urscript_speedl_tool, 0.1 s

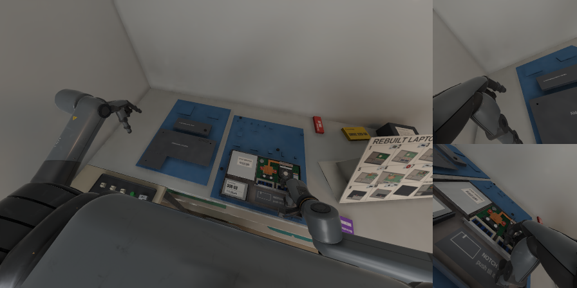R 279 606 156, 1 100 5, 19 -6 98, 18, tips 17 22 108, 26 70 109, 6 44 75, -13 40 67. L -374 482 446, 16 99 1, 1 1 -100, 71, tips 17 13 122, 29 -104 124, 6 -44 75, -13 -40 67. Base. Head 15 57. Camera 641, 0 84 55, 100 0 0

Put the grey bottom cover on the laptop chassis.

speedl(in_tool([0.000, 0.000, 0.000, 0.00, 0.00, 0.00]), a=5) # right
rq_move(207) # right
set_thumb([0.000, 0.000, 0.000]) # right
set_index([0.000, 0.000, 0.000]) # right
set_middle([0.000, 0.000, 0.000]) # right
set_ring([0.000, 0.000, 0.000]) # right
speedl(in_tool([0.035, -0.004, 0.010, 0.03, -0.11, 0.41]), a=5) # left
rq_move(68) # left
set_thumb([0.000, 0.000, 0.000]) # left
set_index([0.000, 0.000, 0.000]) # left
set_middle([0.000, 0.000, 0.000]) # left
set_ring([0.000, 0.000, 0.000]) # left
set_base([0.000, 0.000, 0.00])
set_head([0.00, 0.00])
